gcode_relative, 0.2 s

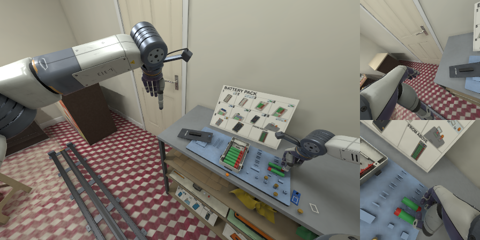R 351 -580 33, -20 23 -95, 61 -74 -30, 9, tips 17 30 106, 18 64 108, 7 43 74, -10 40 66, -21 39 59. L 589 -40 341, 0 0 -100, -100 0 0, 96, tips 15 12 123, 21 -106 124, 4 -106 125, -13 -107 122, -28 -104 102. Base. Camera 136 -20 559, 79 -18 -58, -23 -97 0

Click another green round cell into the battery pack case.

T1 G91 G1 X0.1 Y-0.5 Z-1.3
